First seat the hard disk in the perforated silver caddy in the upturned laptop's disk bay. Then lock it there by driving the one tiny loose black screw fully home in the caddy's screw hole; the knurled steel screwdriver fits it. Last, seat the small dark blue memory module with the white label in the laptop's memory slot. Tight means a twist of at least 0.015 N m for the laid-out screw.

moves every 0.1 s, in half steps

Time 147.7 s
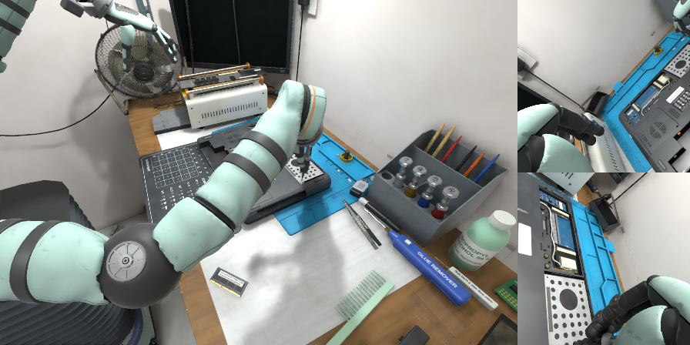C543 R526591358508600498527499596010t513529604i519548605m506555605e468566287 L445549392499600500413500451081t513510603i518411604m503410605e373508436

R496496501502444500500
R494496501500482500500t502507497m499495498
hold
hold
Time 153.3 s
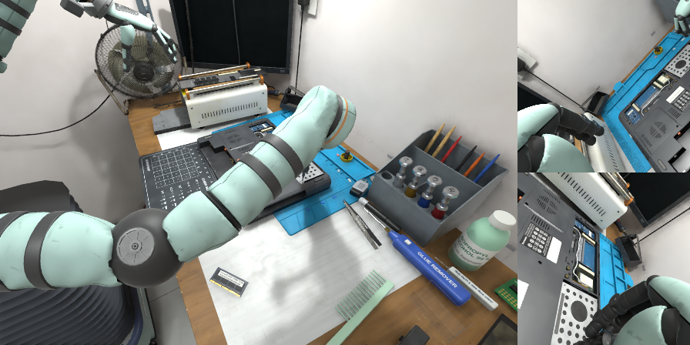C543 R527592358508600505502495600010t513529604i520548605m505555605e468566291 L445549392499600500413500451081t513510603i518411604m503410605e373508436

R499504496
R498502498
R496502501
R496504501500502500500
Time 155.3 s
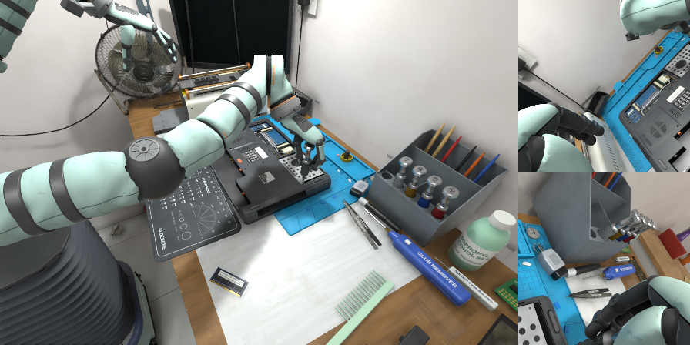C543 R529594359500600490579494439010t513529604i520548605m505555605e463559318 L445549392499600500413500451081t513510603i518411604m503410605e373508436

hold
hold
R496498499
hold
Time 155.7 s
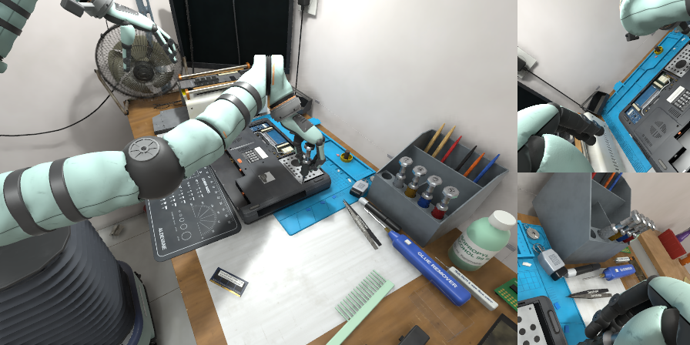C543 R529594359500599490579494439010t513529604i520548605m505555605e463559318 L445549392499600500413500451081t513510603i518411604m503410605e373508436

hold
hold
Rt501506498
hold
R495494497
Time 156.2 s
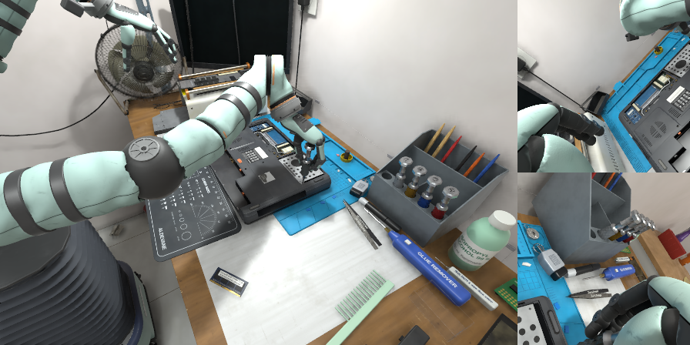C543 R529594359500599490579494439010t513529604i520548605m505555605e463559318 L445549392499600500413500451081t513510603i518411604m503410605e373508436

R495488495500498500500
R495486497500468500500
R492486500500428500500e528508411
R491488498502408500500
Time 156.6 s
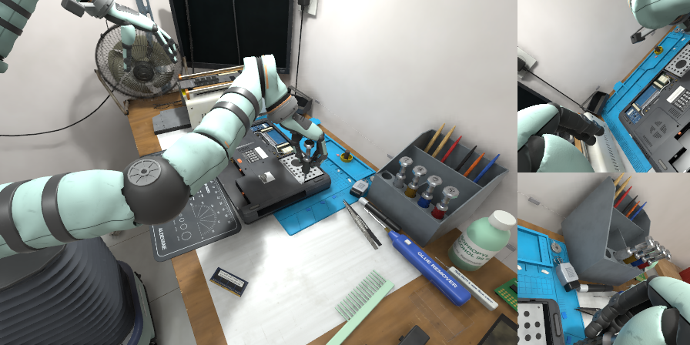C543 R528592359504599490595494470010t514529604i520548605m505554605e467560308 L445549392499600500413500451081t513510603i518411604m503410605e373508436

R491492498502404502500
R492494500500404502500
R492496500500404502500
R494496499502402502500
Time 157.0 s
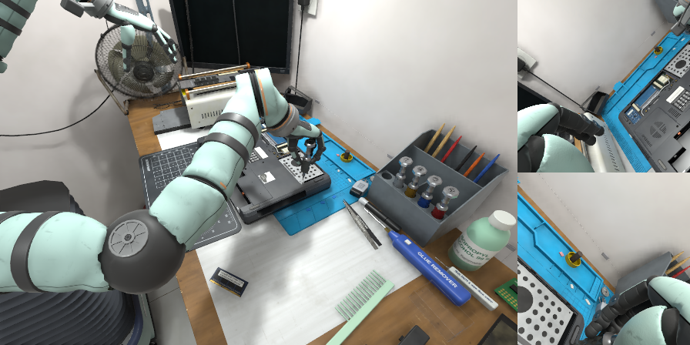C543 R527592359508600494591495542010t514529604i520548605m505554605e468563288 L445549392499600500413500451081t513510603i518411604m503410605e373508436

R495494497502402500500
R495494497502404500500
R497494496502404500500
R498496498502404500500
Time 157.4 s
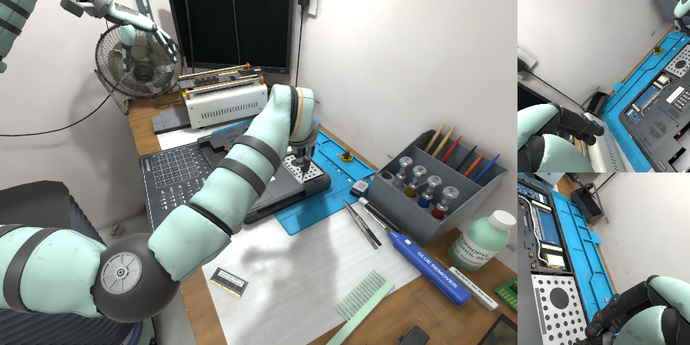C543 R527591358510600501539495592010t514529604i520548605m505554605e468567282 L445549392499600500413500451081t513510603i518411604m503410605e373508436

R498496498502406502500
R496496501502436502500
R494496503502476500500
hold
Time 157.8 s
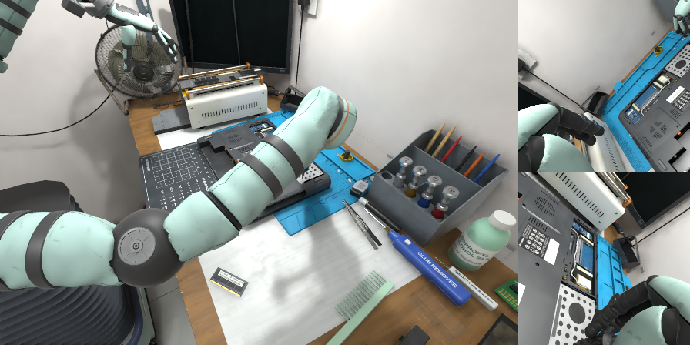C543 R527592359508600506502494600010t514529604i520548605m505554605e468566291 L445549392499600500413500451081t513510603i518411604m503410605e373508436

hold
R499500494
R500504490
R498504492
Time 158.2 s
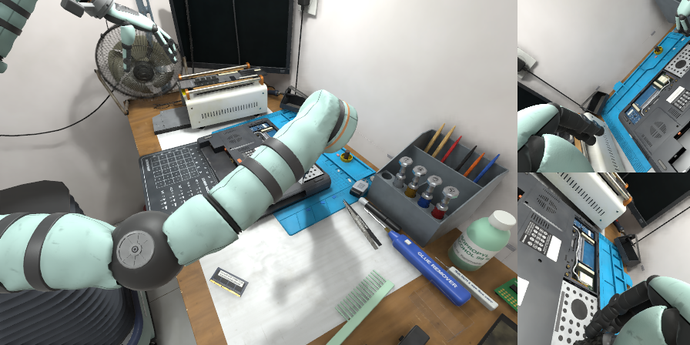C543 R527593357508600506502494600010t514529604i520548605m505554605e468567290 L445549392499600500413500451081t513510603i518411604m503410605e373508436

R498502498
R496502501
R496504501
R496502499500510500500
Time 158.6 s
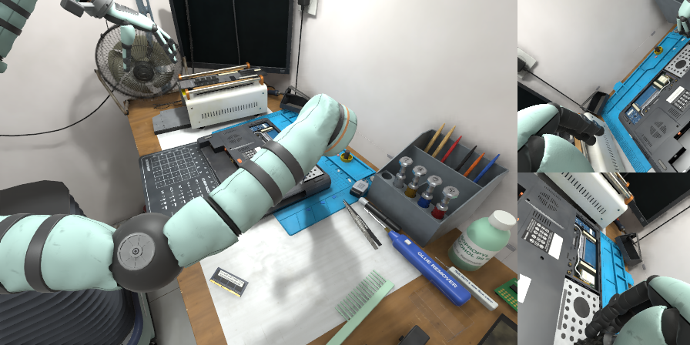C543 R527594357508600506503494600010t514529604i520548605m505554605e468568290 L445549392499600500413500451081t513510603i518411604m503410605e373508436

R496500499500526500500
R496500501498560500500
R496500503498594500500
R494500503500608500500
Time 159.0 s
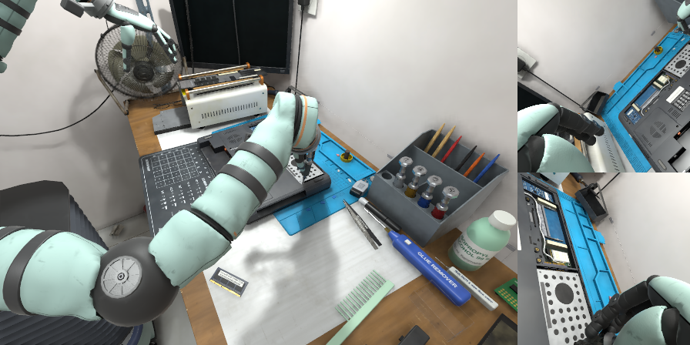C543 R527594357509600500554495584010t513529604i520547605m505554605e468568282 L445549392499600500413500451081t513510603i518411604m503410605e373508436

R495500505500610500500
R499500506500610498500
R501500506500612498500
R501500504500612498500
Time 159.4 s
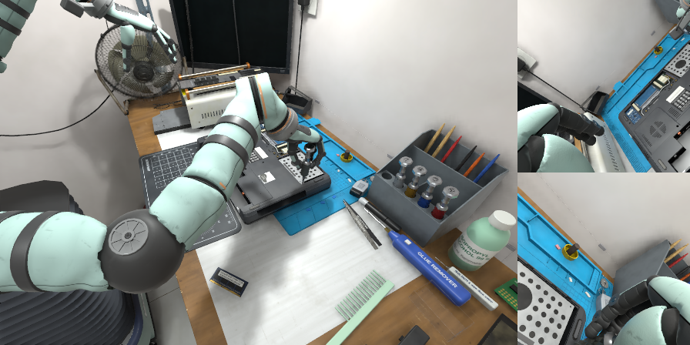C543 R527594358506600493599495515010t513529604i520547605m505554605e468564288 L445549392499600500413500451081t513510603i518411604m503410605e374508436

R500500502500612498500
R500498502498610498500
R500498502498602498500
R498498500498566498500
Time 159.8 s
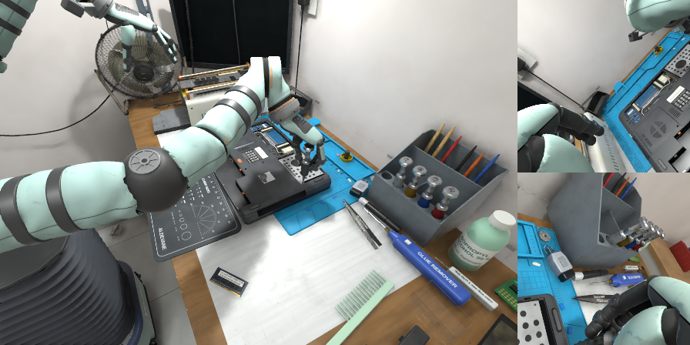C543 R528594359499600491582496443010t513529604i520547605m505554605e465560313 L445549392499600500413499451081t513510603i518411604m503410605e374508436

R494498499498524498500
hold
hold
hold
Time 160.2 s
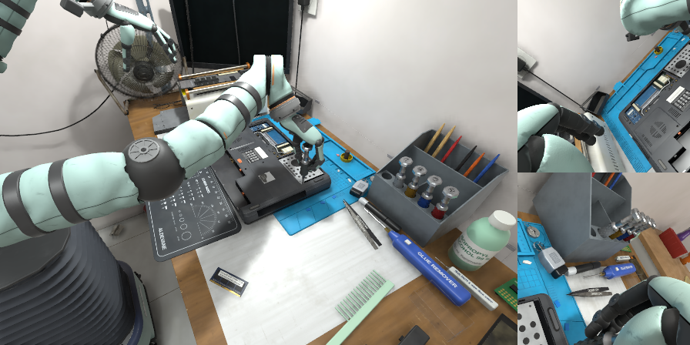C543 R528594359499600490579495439010t513529604i520547605m505554605e463559318 L445549392499600500413500451081t513510603i518411604m503410605e373508436

hold
hold
hold
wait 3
R495494497
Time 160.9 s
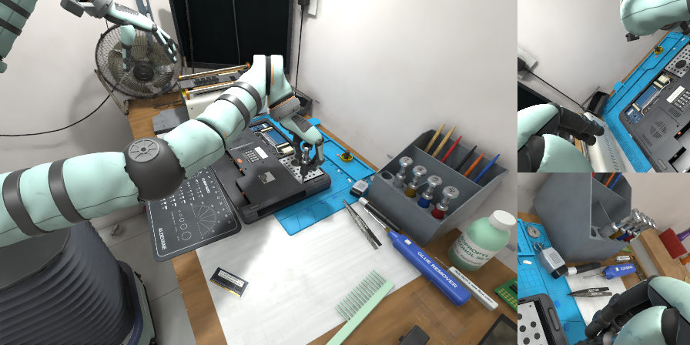C543 R528594359499600490579495439010t513529604i520547605m505554605e463559318 L445549392499600500413500451081t513510603i518411604m503410605e373508436

R495488497500494500500
R495484497500460500500
R493486497500424500500e526508405
R491490496502408500500e522510394
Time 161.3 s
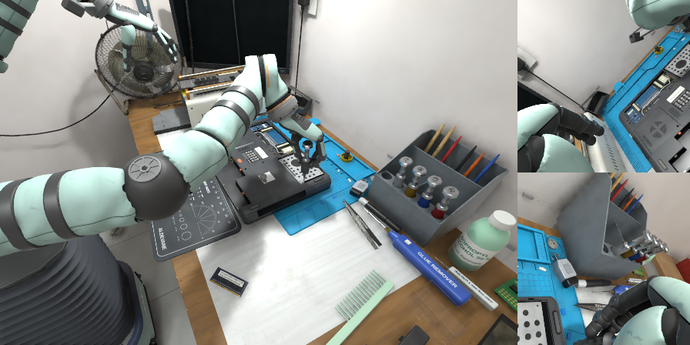C543 R528592359502599490593494465010t514529604i520548605m505554605e467560306 L445549392499600500413500451081t513510603i518411604m503410605e373508436

R491492496502404500500e512514404
R493494497500402500500
R495496497500402502500
R495496497502404502500
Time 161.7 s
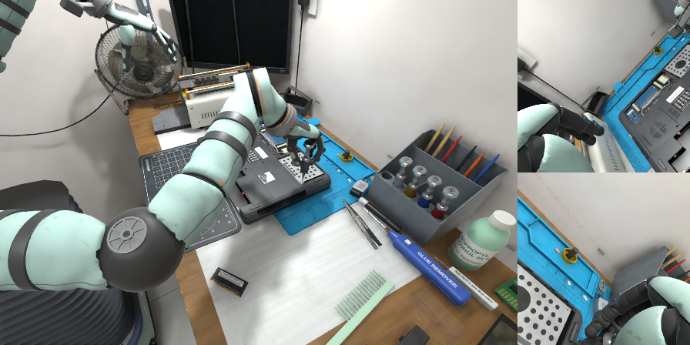C543 R527592358508599494593495537010t514529604i520548605m505554605e468563286 L445549392499600500413500451081t513510603i518411604m503410605e373508436

R497494496502404500500
R497494496502402500500
R498494498502404502500
R500496498502404500500
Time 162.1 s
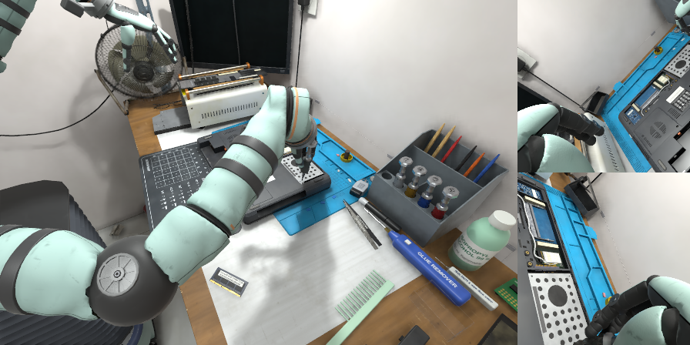C543 R527592358509600501544495590010t514529604i520548605m505554605e468566282 L445549392499600500413500451081t513510603i518411604m503410605e373508436

R500496498502410500500
R496496501502444500500
hold
hold
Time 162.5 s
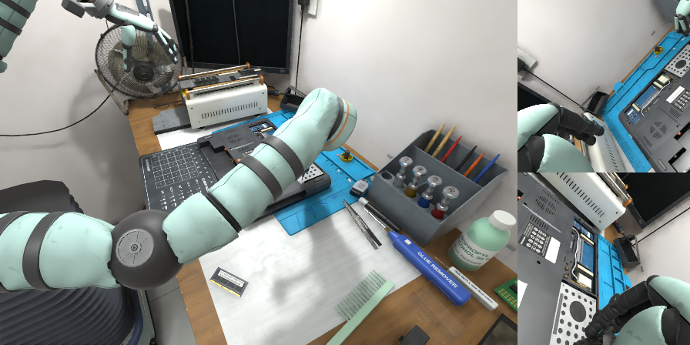C543 R527592358508599506502494600010t514529604i520548605m505554605e468566290 L445549392499600500413499451081t513510603i518411604m503410605e373508436

hold
R499500496
R501504496
R499504496
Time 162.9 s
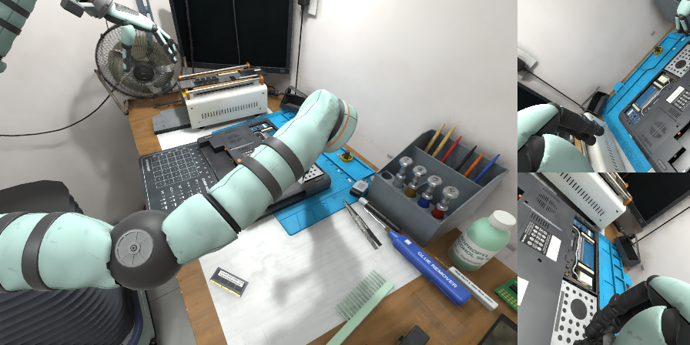C543 R528593357508599506502494600010t514529604i520548605m505554605e468566290 L445549392499600500413500451081t513510603i518411604m503410605e373508436

R498502498
R496502499
R496502501
R496500501500510500500
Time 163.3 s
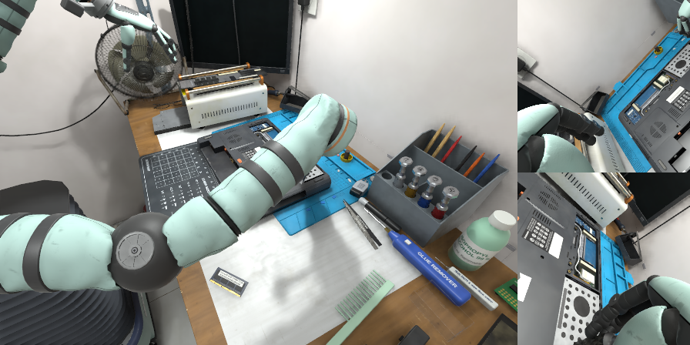C543 R528594357508599506502494600010t514529604i520548605m505554605e468567290 L445549392499600500413500451081t513510603i518411604m503410605e373508436

R496500501500526500500
R496500499498560500500
R496500501498594500500
R494500503500606500500
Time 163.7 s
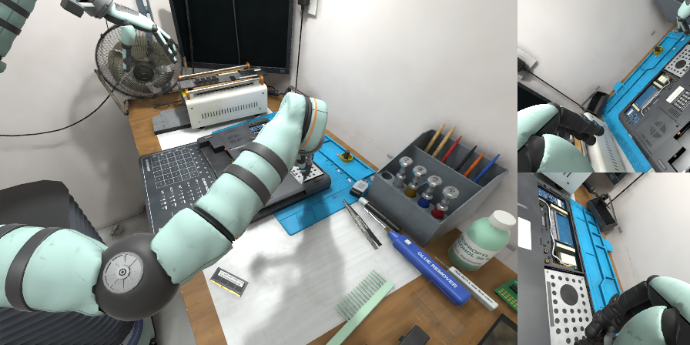C543 R527594357509600500545496589010t513529604i520547605m505554605e468567282 L445549392499600500413500451081t513510603i518411604m503410605e373508436

R495500505502610500500
R497500505500612500500
R499500504500612498500
R501500504500612498500
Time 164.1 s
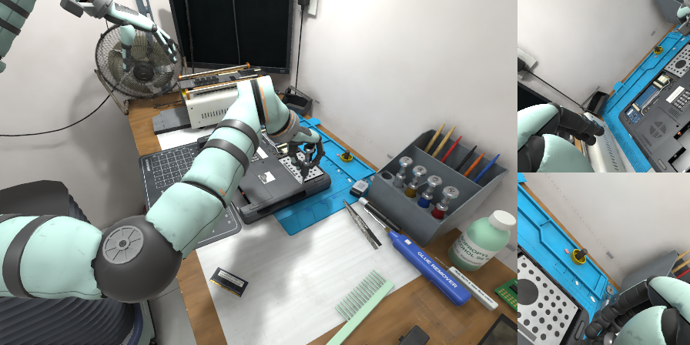C543 R527594358506600494597495526010t513529604i520547605m505554605e468563288 L445549392499600500413500451081t513510603i518411604m503410605e374508436

R501500504498612498500
R501498504498610498500
R500498502498602498500
R496498501498564498500
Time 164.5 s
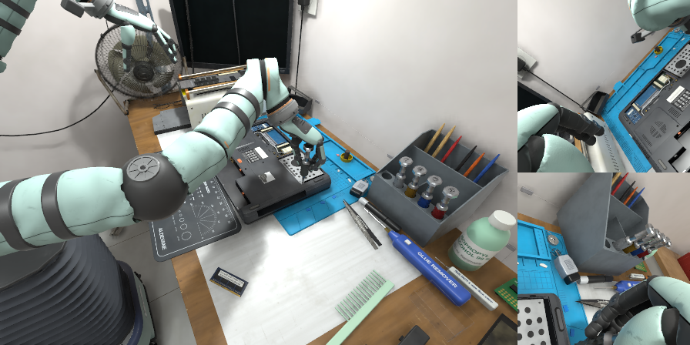C543 R528594358499600491585496447010t513529604i520547605m505554605e465559313 L445549392499600500413500451081t513510603i518411604m503410605e373508436

R494498499498524498500
hold
hold
R495494495
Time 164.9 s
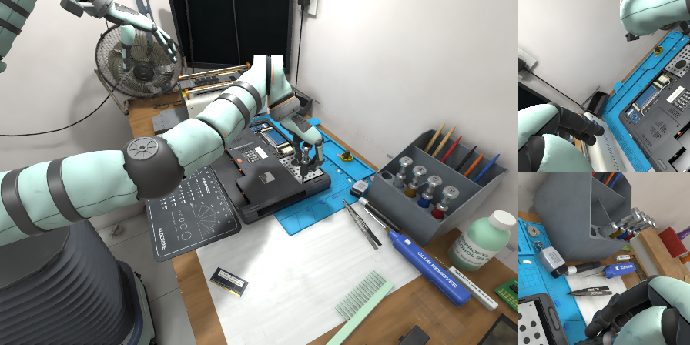C543 R528594359499600490579495438010t513529604i520547605m505554605e463559318 L445549392499600500413500451081t513510603i518411604m503410605e373508436

R495488495500494498500
R493484497500460500500
R491486498500422500500e528508405
R493490493500406500500
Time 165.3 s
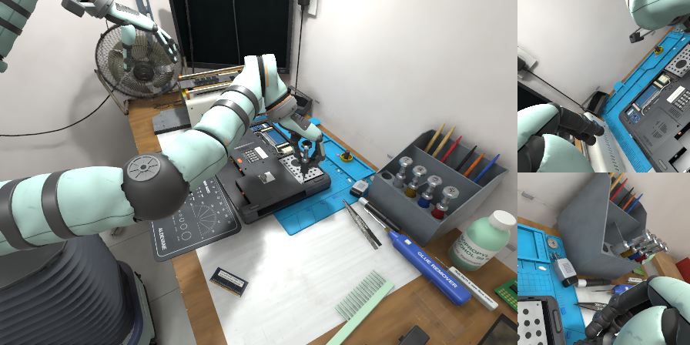C543 R528592359503599490593494465010t514529604i520548605m505554605e467559305 L445549392499600500413500451081t513510603i518411604m503410605e373508436

R495494495500404502500
R496494499502404502500
R496494499502404500500
R497494496502404500500
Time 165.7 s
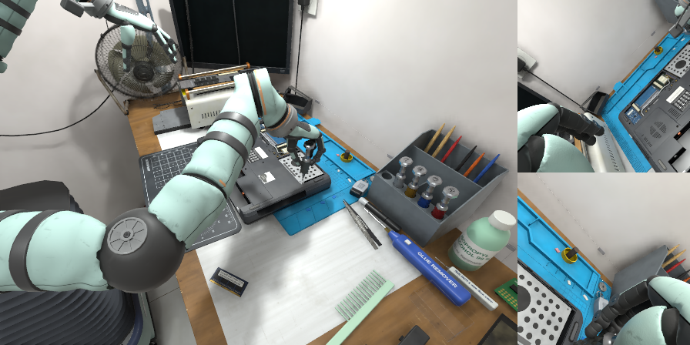C543 R527592358508599494593495537010t514529604i520548605m505554605e468563286 L445549392499600500413500451081t513510603i518411604m503410605e373508436

R497494496502402500500
R497496496502402500500
R500496498502404502500
R500494500500404502500
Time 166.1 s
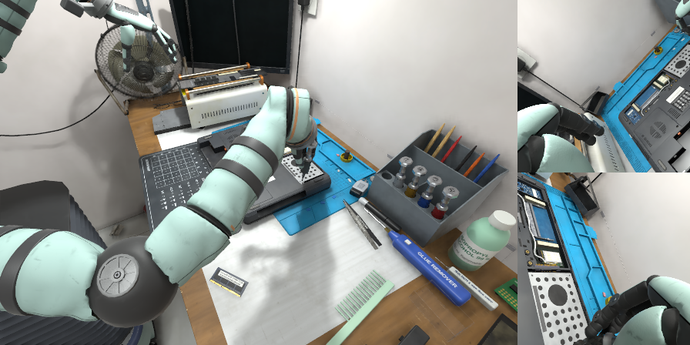C543 R527592358509600501543495590010t514529604i520548605m505554605e468567282 L445549392499600500413500451081t513510603i518411604m503410605e373508436

R498494500502410500500
R496496501502444500500
hold
hold
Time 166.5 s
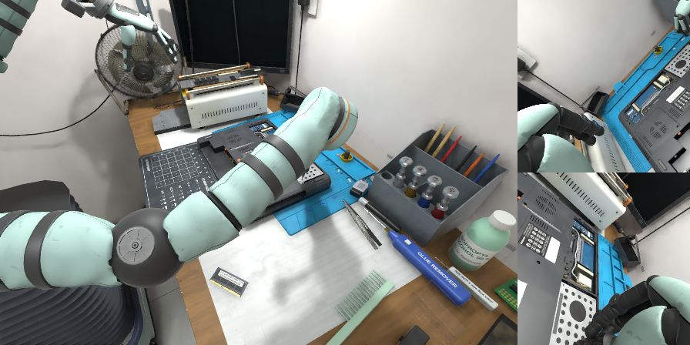C543 R527592358508600506502494600010t514529604i520548605m505554605e468566291 L445549392499600500413500451081t513510603i518411604m503410605e373508436

hold
R500500498
R501504496
R499504496
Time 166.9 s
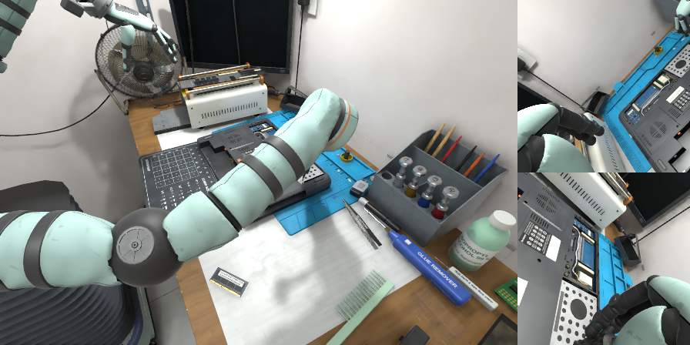C543 R528592357508600505502494600010t514529604i520548605m505554605e468566291 L445549392499600500413500451081t513510603i518411604m503410605e373508436

R498502498498500498500
R496502499
R496504499500502500500
R496502499500510500500t499505499i499498499
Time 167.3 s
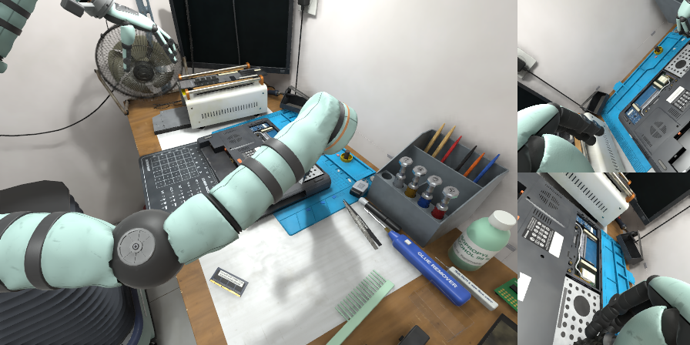C543 R528594357508600505502495600010t514529604i520548605m505554605e468567291 L445549392499600500413500451081t513510603i518411604m503410605e373508436

R496500499500524500500
R496500501500560500500
R496500501500594500500
R494500503500608500500t502507498i500500501m500495498
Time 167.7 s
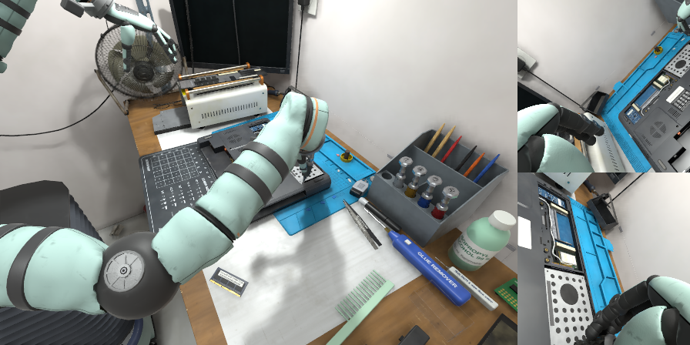C543 R528594357509600500545496589010t512528604i519547604m505554605e468567282 L445549392499600500413500451081t513510603i518411604m503410605e373508436

R493500505500610500500
R495498507500610498500t501506499i500499500
R499496504500612498500
R499496504500612498500
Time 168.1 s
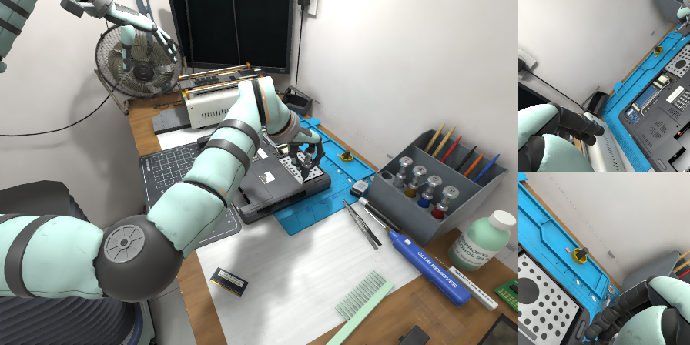C543 R527595358505600493597496526008t513529604i519546604m506553604e468563288 L445549392499600500413500451081t513510603i518411604m503410605e374508436

R499496504500612498500
R501494504498612498500t500504499i500499500m500499501
R498494502498602498500t499498501i501501501m500502502
R494492501497564496500t499500501i501498501m500499502
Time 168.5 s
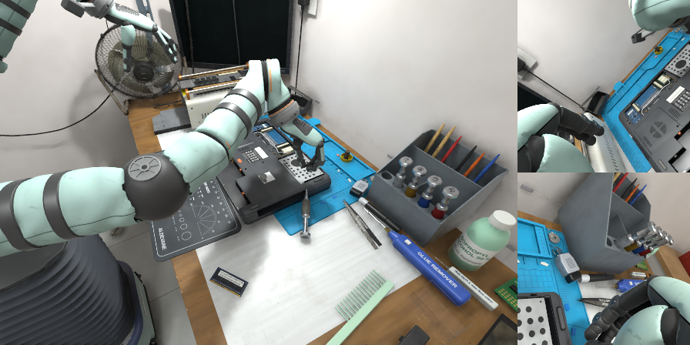C543 R528595358499600492584497446000t513535603i519545605m505550604e465559313 L445549392499600500413500451081t513510603i518411604m503410605e373508436

Ri501497501m500497501
R493496495498504498500t500503501i500496500m500496500
Rm500495500
Rt500503500m500495500
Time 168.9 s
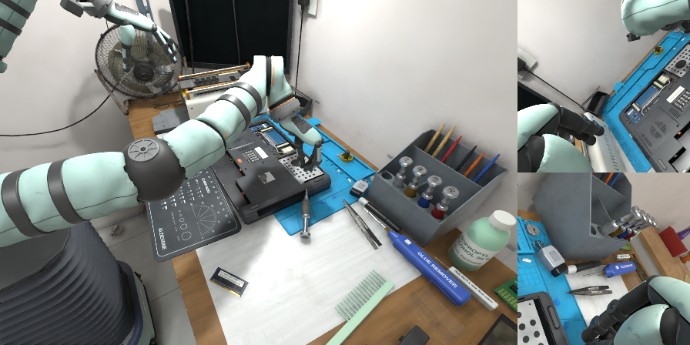C543 R528594358499600490579495438000t512535605i520543606m505546605e464559317 L445549392499600500413500451081t513510603i518411604m503410605e373508436

Rt500502500m500497500
Rt501504498i499498499m500500499
R495496493504498499500t500499500i500502501m500505500
R495498487509494496500t500488500i501512501m500513500
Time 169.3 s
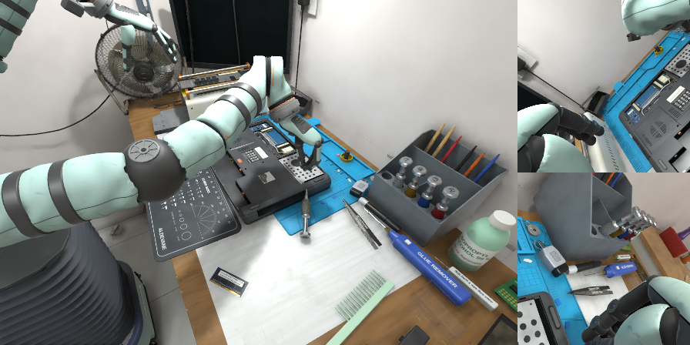C543 R528594358499600491579495439000t512536604i520543606m506545605e464559316 L445549392499600500413500451081t513510603i518411604m503410605e373508436

R496500480515490495500t500480500i501517500m500517500
R495500474521486494500t500482500i500517500m500515500
R494500471525482493500i499512499
R494500469527482491500
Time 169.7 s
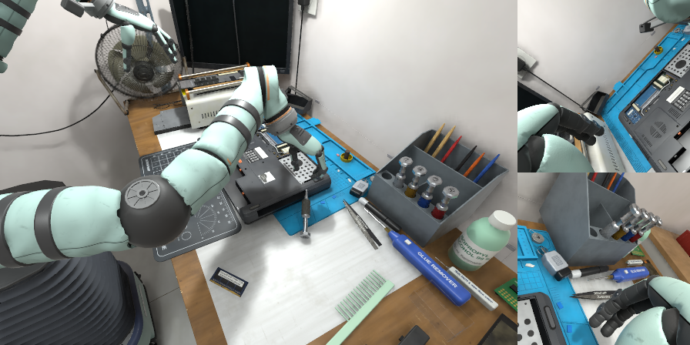C543 R528595354505600506585499447032t512517605i521561606m506563605e468562298 L445549392499600500413500451081t513510603i518411604m503410605e373508436

R494500469527482491500
R496502468527482493500
R498502470527482493500
R496502470527480491500
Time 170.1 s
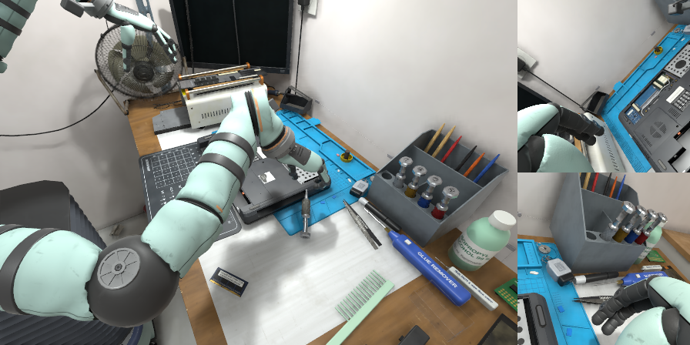C543 R527596348509596527591503460035t512516605i520563605m506564605e467566278 L445549392499600500413500451081t513510603i518411604m503410605e373508436

R496502470527480491500
R498502470527482493500
R498502470529482492500
R496502470529482490500
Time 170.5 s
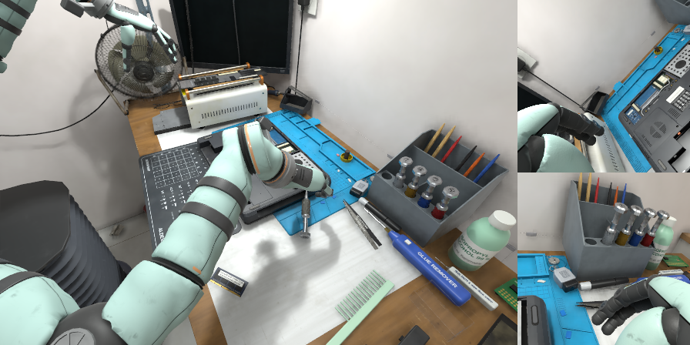C543 R527597342510587548597503474036t512516605i520563605m506564605e463569262 L445549392499600500413500451081t513510603i518411604m503410605e373508436

R497504472525482491500
R497508476523484492500
R499516482517488495500
R498522490510492498500
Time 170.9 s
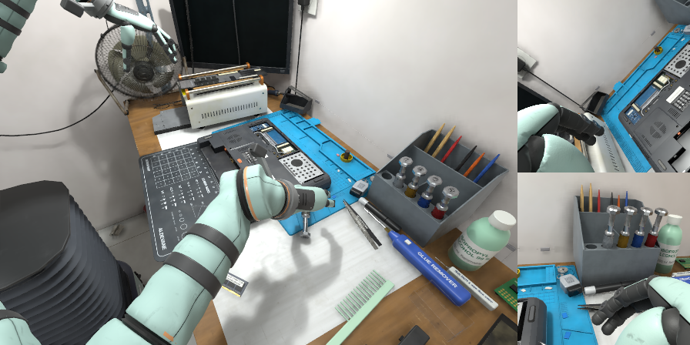C543 R527600337509577563599500486036t512516605i520563605m506564605e457571251 L445549392499600500413500451081t513510603i518411604m503410605e373508436

R497520496
R498512500502500500500
R498504500
hold
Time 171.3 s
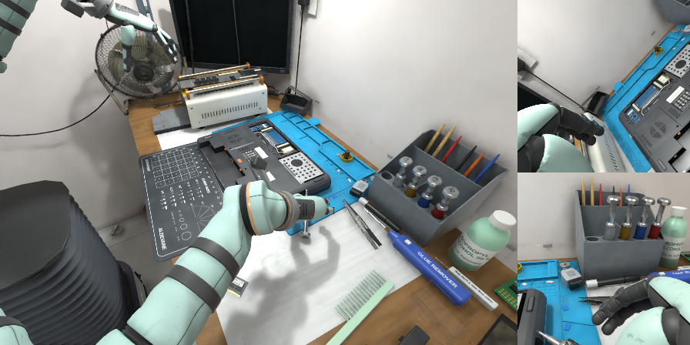C543 R527604336508576564599500488036t512516605i520563605m506564605e456573250 L445549392499600500413500451081t513510603i518411604m503410605e373508436

hold
R498502502500498500500
R498506502502496500500
R498510502502494498500
